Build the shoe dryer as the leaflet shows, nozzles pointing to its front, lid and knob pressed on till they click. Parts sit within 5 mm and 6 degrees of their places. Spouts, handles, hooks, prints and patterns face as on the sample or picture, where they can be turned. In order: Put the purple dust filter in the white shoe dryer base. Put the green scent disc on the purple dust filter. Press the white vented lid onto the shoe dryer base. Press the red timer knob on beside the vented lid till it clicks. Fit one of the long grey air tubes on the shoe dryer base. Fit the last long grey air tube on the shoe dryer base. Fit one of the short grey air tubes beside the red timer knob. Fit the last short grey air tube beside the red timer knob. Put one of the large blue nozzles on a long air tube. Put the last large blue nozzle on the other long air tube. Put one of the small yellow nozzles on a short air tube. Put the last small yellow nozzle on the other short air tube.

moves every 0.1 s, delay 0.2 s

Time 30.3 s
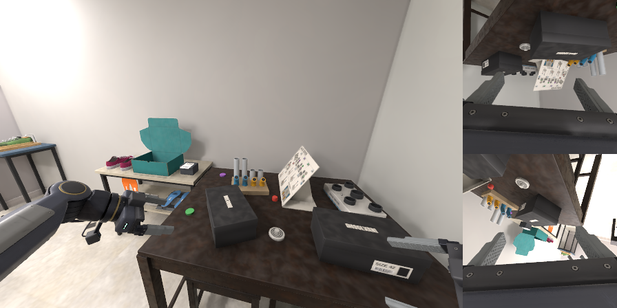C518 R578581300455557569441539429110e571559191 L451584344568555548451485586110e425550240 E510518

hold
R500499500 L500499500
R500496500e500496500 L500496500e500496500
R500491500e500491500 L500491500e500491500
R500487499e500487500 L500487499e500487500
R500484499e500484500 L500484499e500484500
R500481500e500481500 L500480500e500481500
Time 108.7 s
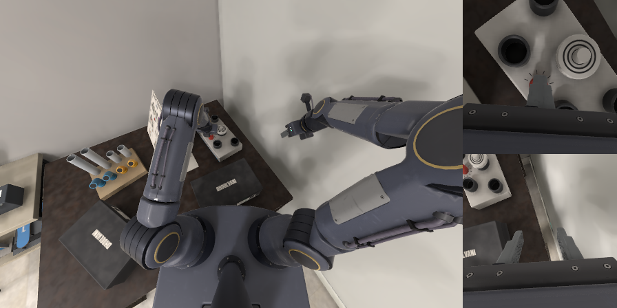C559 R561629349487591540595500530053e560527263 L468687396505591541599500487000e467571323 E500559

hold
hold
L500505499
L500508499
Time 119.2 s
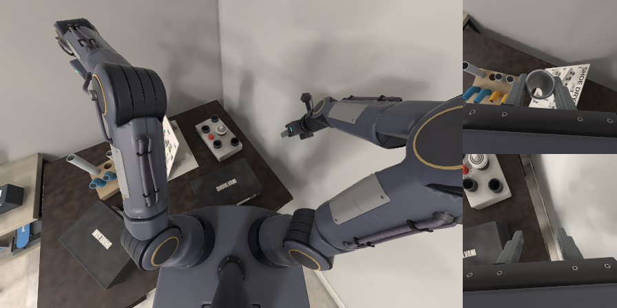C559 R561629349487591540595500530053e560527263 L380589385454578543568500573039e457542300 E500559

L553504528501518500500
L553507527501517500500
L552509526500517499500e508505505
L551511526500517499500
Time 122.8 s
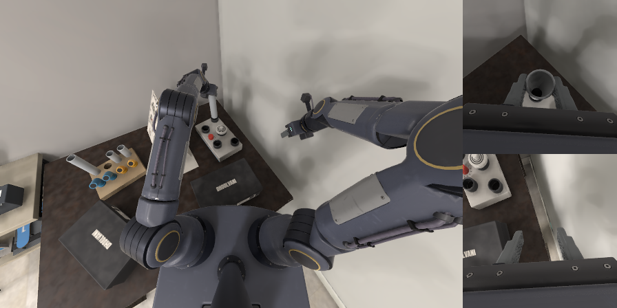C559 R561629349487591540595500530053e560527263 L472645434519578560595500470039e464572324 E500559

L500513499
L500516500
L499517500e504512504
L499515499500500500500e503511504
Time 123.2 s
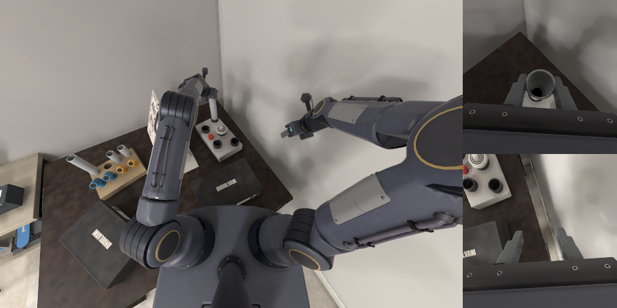C559 R561629349487591540595500530053e560527263 L472650434519578560595500470039e463575326 E500559

L500510499
hold
hold
L499505499
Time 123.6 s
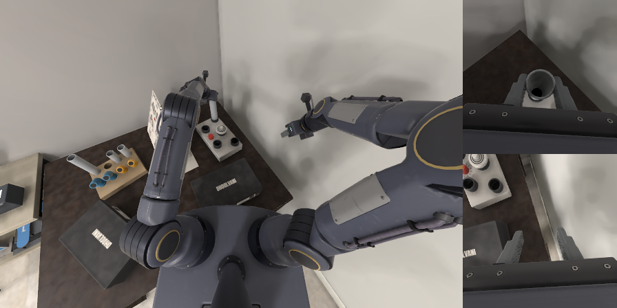C559 R561629349487591540595500530053e560527264 L472653435519578560595500470039e464577327 E500559

L499500499500500500513
hold
L499499499
hold
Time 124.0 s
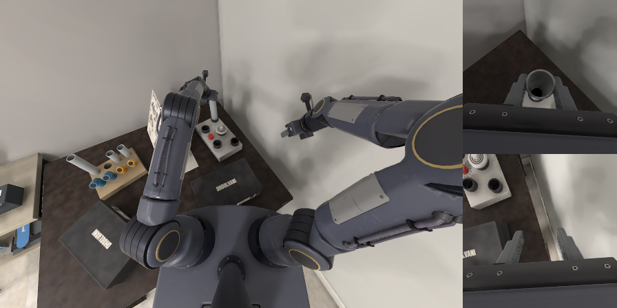C559 R561629349487591540595500530053e560527264 L472652434519578560595500470039e464576326 E500559

hold
hold
L500497498
L499489495
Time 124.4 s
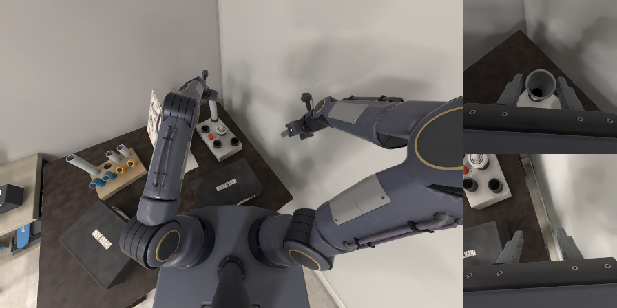C559 R561629349487591540595500530053e560527263 L472653434519578560595500470052e464576326 E500559

L498479492
L496471490
L493468488499499500500
L481470483499498500500
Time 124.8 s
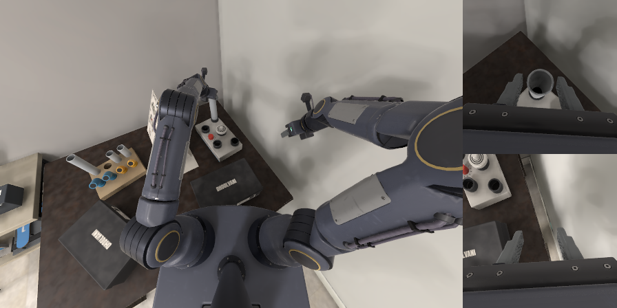C559 R561629349487591540595500530053e560527263 L472647432519578560595500470052e464573324 E500559

L470474477498496500500
L459482473497493499500
L455487471496491499500
L452491470496491499500
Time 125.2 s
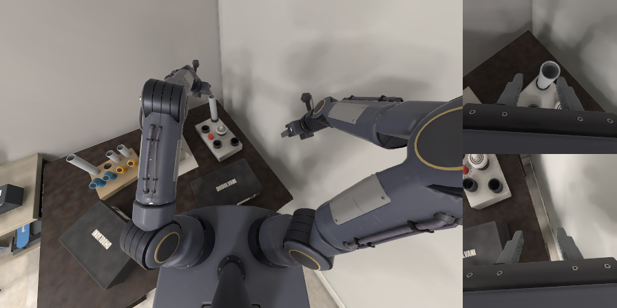C559 R561629349487591540595500530053e560527263 L462635425516579559597499474052e461561318 E500559

L452493470496491499500e487482486
L450495470496490499500
L452496470496490500500
L451498470497491500500
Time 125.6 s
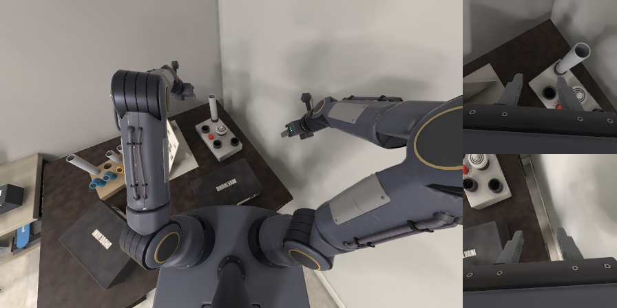C559 R561629349487591540595500530053e560527263 L442632412510582557599497488052e454551311 E500559

L451498470497491499500
L449499470497490499500
L450500470497490500500
L451501470497491500500e487496493
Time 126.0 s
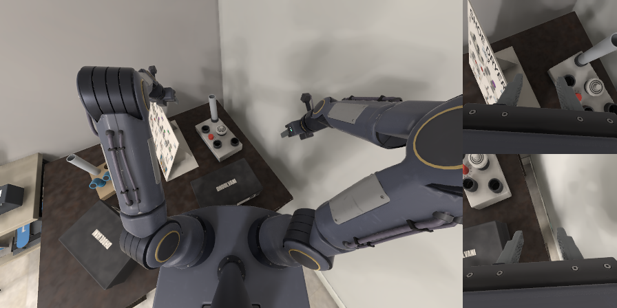C559 R561629349487591540595500530053e560527263 L422631400503584554600495502052e447546305 E500559

L452501471497491500500
L450501471498490500500
L451502471498490500500
L450502470498490500500
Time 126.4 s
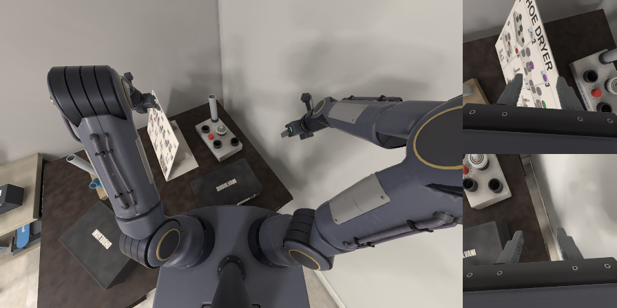C559 R561629349487591540595500530053e560527263 L401632388496586550599495516052e440543301 E500559

L450503470498490500500
L452504471498491500500
L451504471498490500500e484505501
L451504471498490500500e485507503
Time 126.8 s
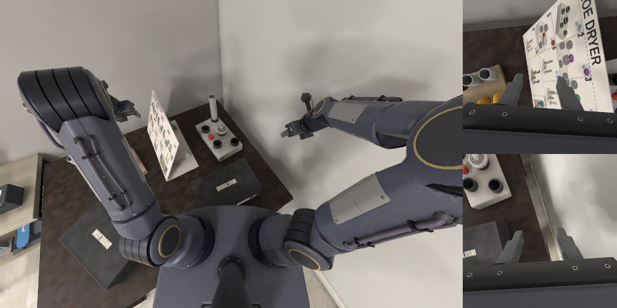C559 R561629349487591540595500530053e560527264 L380634376489588547595496530052e432542298 E500559

L452505471499490501500
L452506472499490501500
L452506472499490501500
L451508471499490501500
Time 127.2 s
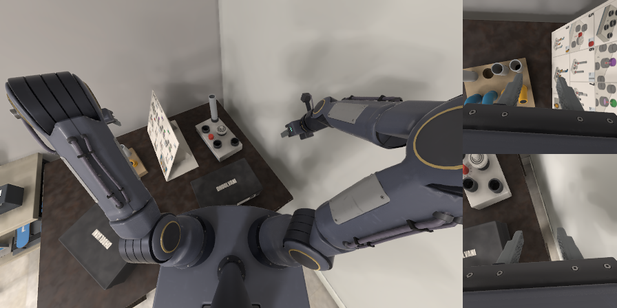C559 R561629349487591540595500530053e560527263 L359636365483589543590497543052e425545299 E500559

L452509472499490501500
L451509472499490501500e478517506
L452510472500489501500e477519506
L452512472500489501500e476522505
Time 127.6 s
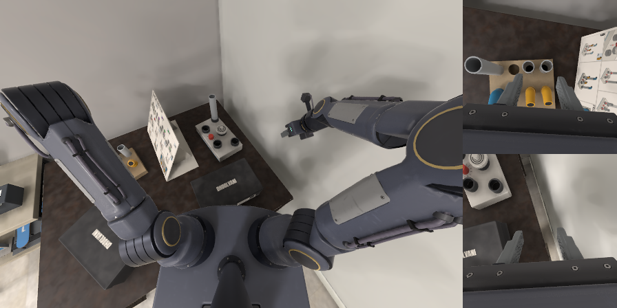C559 R561629349487591540595500530053e561527264 L338640353476589538583498556052e416550299 E500559

L452514473500489502500
L455517475500489502500
L460520479501489502500
L471520485501492501500
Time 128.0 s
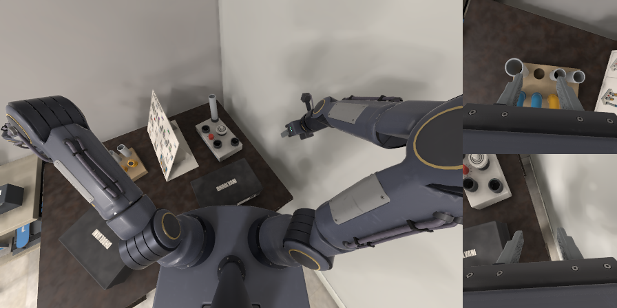C559 R561629349487591540595500530053e561527264 L318645342469589534573500568052e405559302 E500559

L484516493
L494509497
L499502499
hold
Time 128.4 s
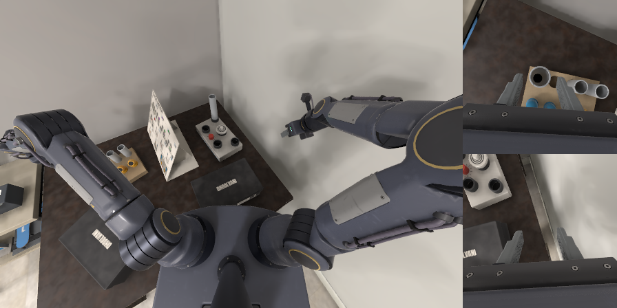C559 R561629349487591540595500530053e561527264 L307654337465588531566500575052e397568302 E500559

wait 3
L502498499
L503498500
hold
hold
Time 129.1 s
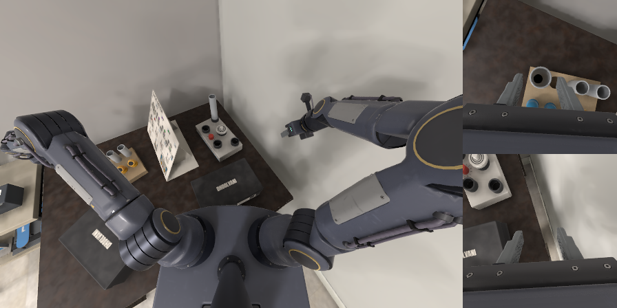C559 R561629349487591540595500530053e561527264 L307654337465588531567500575052e396569302 E500559

hold
L500509500500499500500
L499519501
L497525503
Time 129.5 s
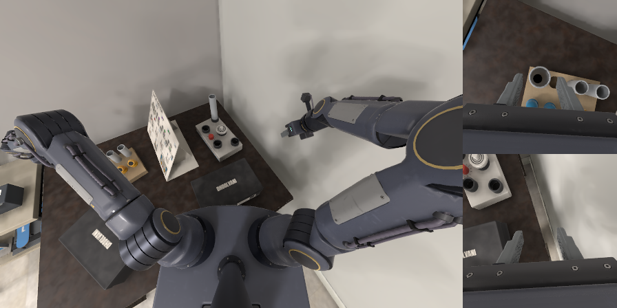C559 R561629349487591540595500530053e561527264 L307654337465588531566500575052e397569302 E500559

L494524504
L495519504
L496513503
L499505502
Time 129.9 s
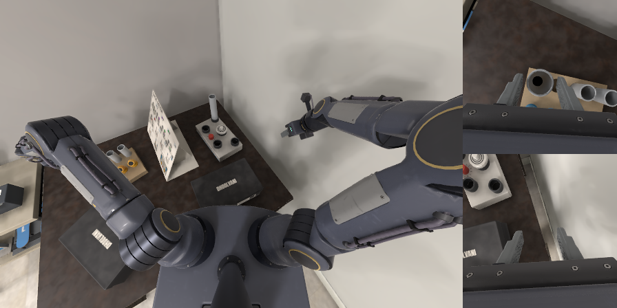C559 R561629349487591540595500530053e561527264 L305665339465588531566500575052e394575304 E500559

L500501500
hold
L501498499500500501460
L501498499500500500460
L501498499500500500460
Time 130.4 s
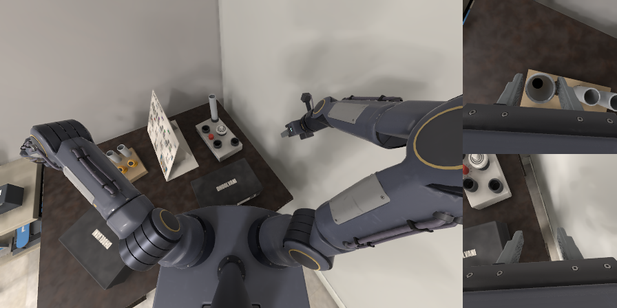C559 R561629349487591540595500530053e561527264 L304667340465588531566500575052e392579304 E500559

hold
L501499499500500500461
hold
hold
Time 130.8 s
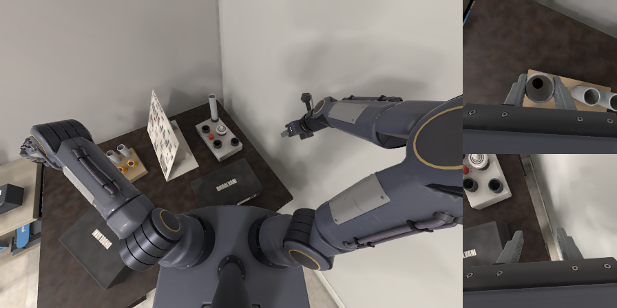C559 R561629349487591540595500530053e561527264 L304667340465588531566500575039e392579304 E500559

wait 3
L501490499e504497502
L501481499e506492501
L501473499e507488500
L502472499
L507466501
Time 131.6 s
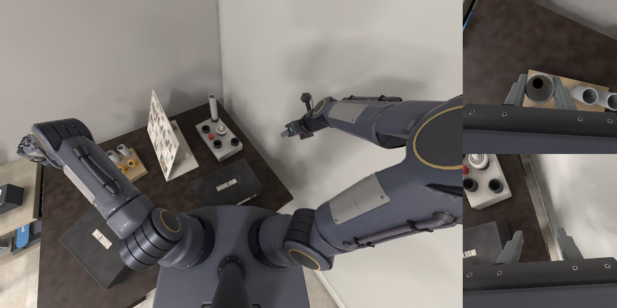C559 R561629349487591540595500530053e561527264 L304664340465588531566500575039e393577305 E500559

L515460503
L526457505500503501500
L534457507500506500500
L540459509500508500500
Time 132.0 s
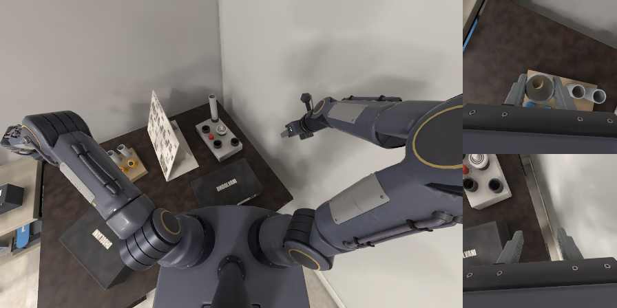C559 R561629349488591540595500530053e561527264 L307651341465588531566500575039e398569304 E500559

L544462510500508500500
L547465510500509500500e534468489
L548467510500509500500
L549469511500509500500
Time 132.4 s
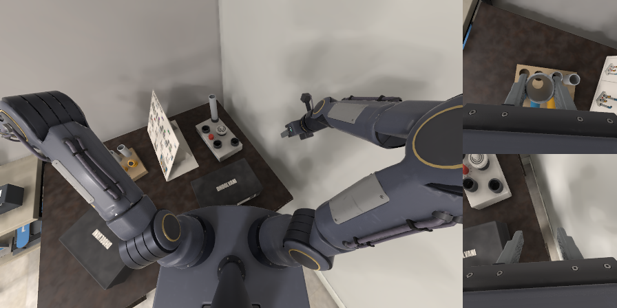C559 R561629349488591540595500530053e561527264 L323634345467588534573500568039e410553299 E500559

L550470511500508500500
L551472511500508499500
L552473511500509499500
L551475511499509500500
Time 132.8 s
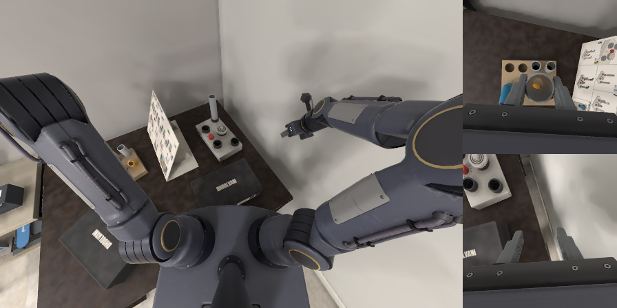C559 R561629349487591540595500530053e560527264 L343621349472588538581501559039e424541292 E500559

L552476512500509500500e525486481
L553477512500509500500
L553478512500509500500
L554479512500509500500
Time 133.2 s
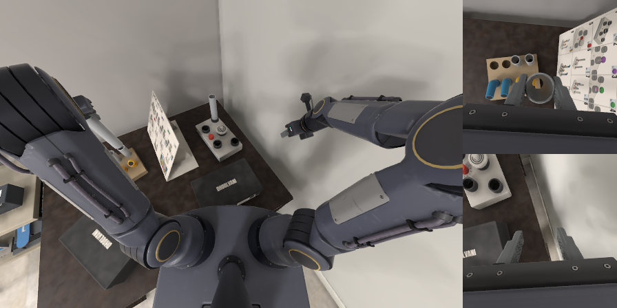C559 R561629349487591540595500530053e560527264 L364610354477588541588501548039e434533282 E500559

L554481511500509500500
L555482512500510500500e520495487
L554483512500509499500
L555485512500509499500
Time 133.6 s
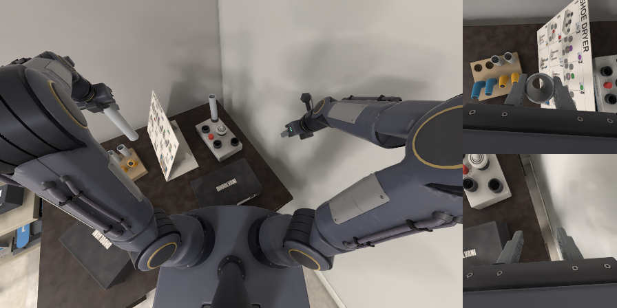C559 R561629349487591540595500530053e560527264 L387602359483588544593501536039e443529273 E500559

L555486512500509500500
L555487511500510500500
L556488512500510500500e519500497
L555491512500510500500e519501500
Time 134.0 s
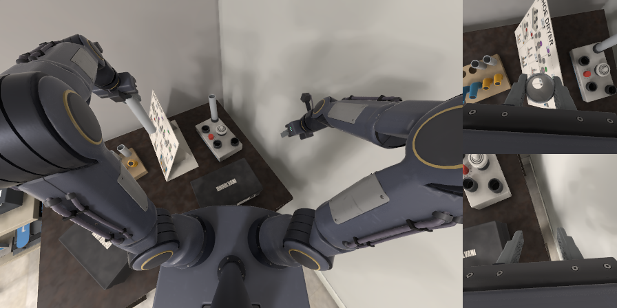C559 R561629349487591540595500530053e560527264 L410596365489588545597501523039e450528269 E500559

L556493512500510500500e519502501
L557494512500510499500e518503502
L556496511500510499500
L556499512501510500500
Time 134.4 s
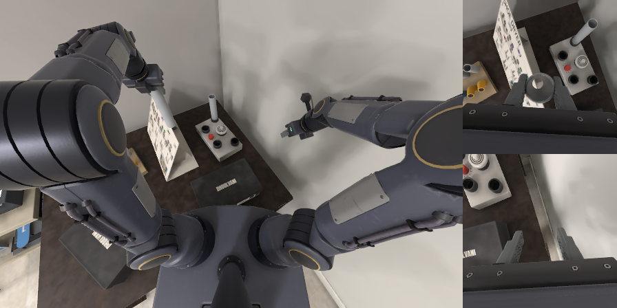C559 R561629349487591540595500530053e560527264 L433592370495589546600501508039e458528269 E500559

L557502512501510500500
L555505511500510500500
L555509511500510499500e521508512
L554514511500510499500
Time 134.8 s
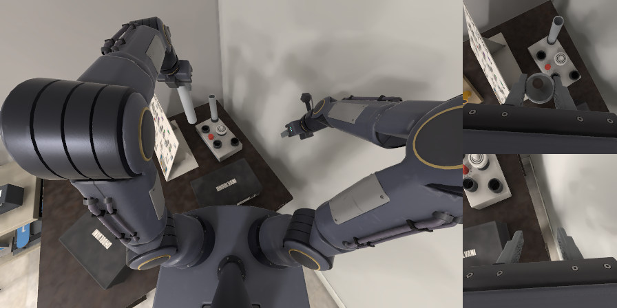C559 R561629349487591540595500530053e560527264 L457592376502588547600501494039e466530271 E500559

L552518510500510500500
L548524509500510500500
L547530509501510500500
L541537508501509500500
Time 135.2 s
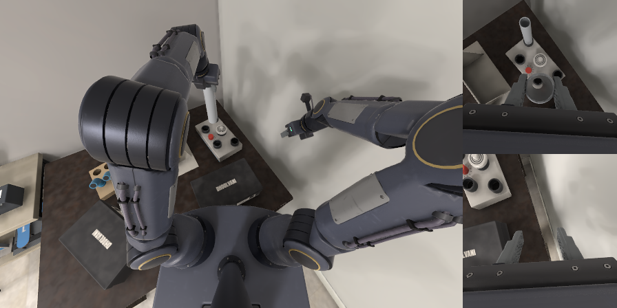C559 R561629349487591540595500530053e560527264 L480598380509589545598501480039e474534276 E500559

L535542507500508499500e517516519
L528548505500507499500
L521551504500506500500
L514551502500504500500
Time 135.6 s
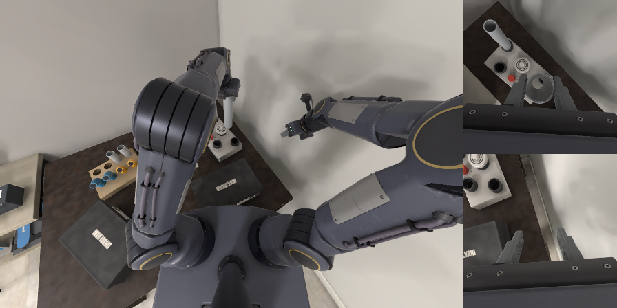C559 R561629349487591540595500530053e560527264 L498613384515589544594501467039e481540283 E500559

L508549501
L503538499
L500526499
L499513498
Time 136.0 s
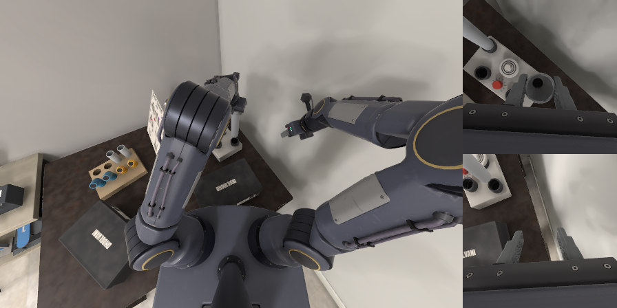C559 R561629349487591540595500530053e560527263 L506635386518589543592500461039e486546292 E500559

hold
hold
hold
hold
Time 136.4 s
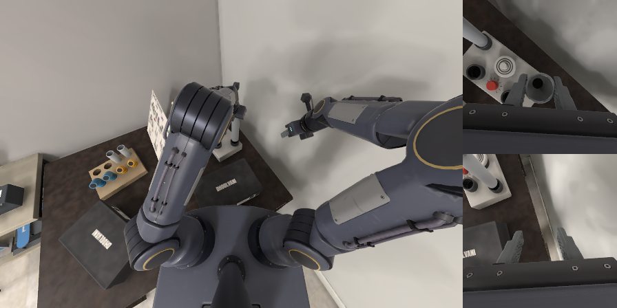C559 R561629349487591540595500530053e560527263 L506642386518589543592500462039e486549294 E500559

hold
hold
L498499499
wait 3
L499505499
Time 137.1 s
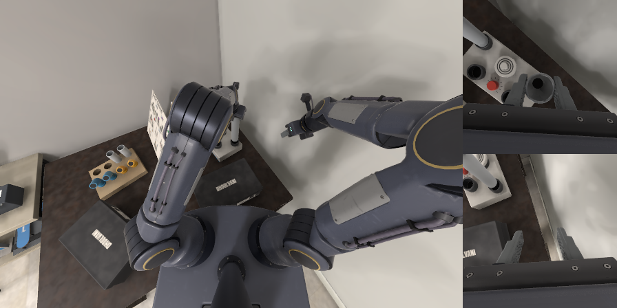C559 R561629349487591540595500530053e560527264 L506642386518589543592500462039e486548295 E500559

L499510499e503506505
L499512500e504507506
L499510499
L499511499
L499512499
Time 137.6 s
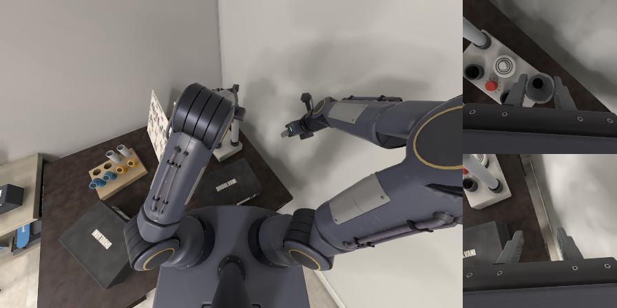C559 R561629349487591540595500530053e560527263 L506645386518589543592500461039e487550296 E500559

L499514499
L499515499
L499516499
L499514499
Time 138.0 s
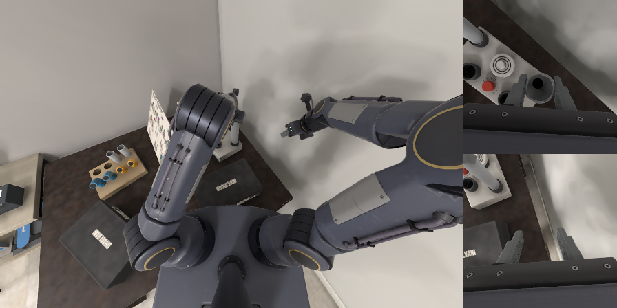C559 R561629349487591540595500530053e560527264 L506651386518589543592500461039e487552298 E500559

L499511499
hold
hold
hold
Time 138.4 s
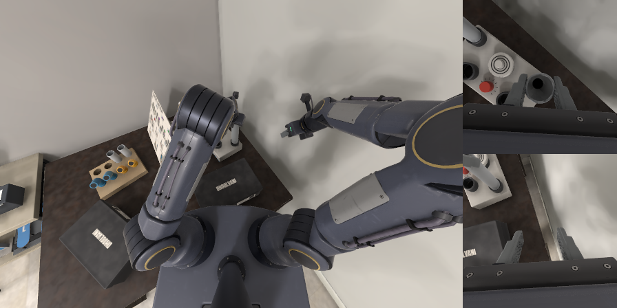C559 R561629349487591540595500530053e560527265 L506653387518588543592500461039e487553301 E500559

L499505499
L499501499499500500514
L499499500
hold
hold
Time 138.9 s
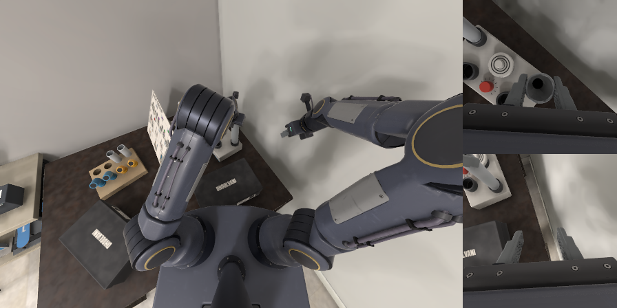C559 R561629349487591540595500530053e560527264 L506653386518588543592500462039e487553300 E500559

L499497498
L498488496
L497477494
L496467493
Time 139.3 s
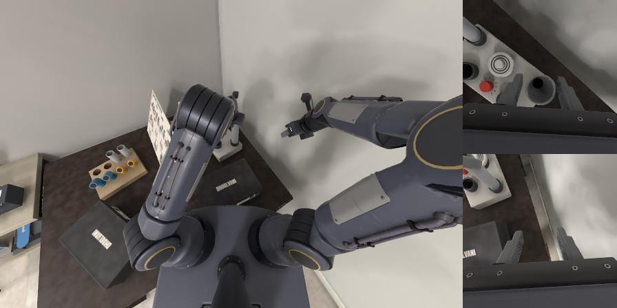C559 R561629349487591540595500530053e560527263 L505653386518589542592500461053e487553300 E500559

L493462492501500500497e496484480
L481460492500498500497e492482480
L468463492499495500500
L455469492498492500500
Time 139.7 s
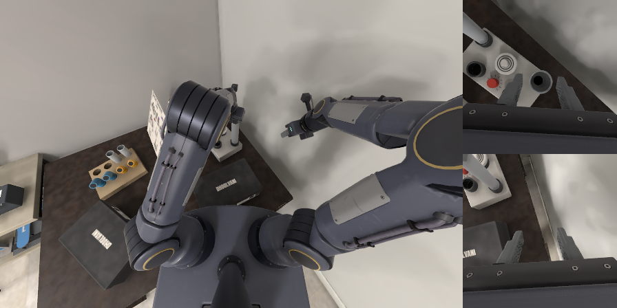C559 R561629349487591540595500530053e560527263 L504641384518588543592500462053e485547293 E500559

L447477491498490500500
L444485491498489500500
L443490492498488501500e485492495
L442493492498488501500e486494497
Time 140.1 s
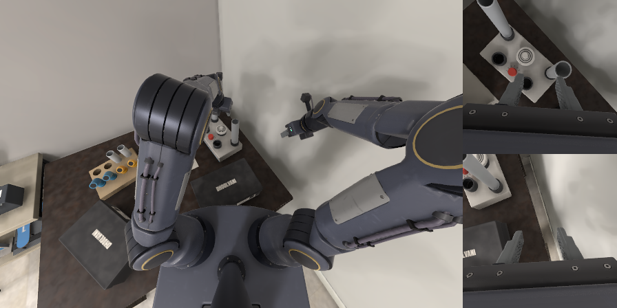C559 R561629349487591540595500530053e560527264 L487628381513589543596499471050e477539286 E500559

L442495492498488500500e485495499
L442498492498488500500
L440501492499488501500
L442503492499489501500
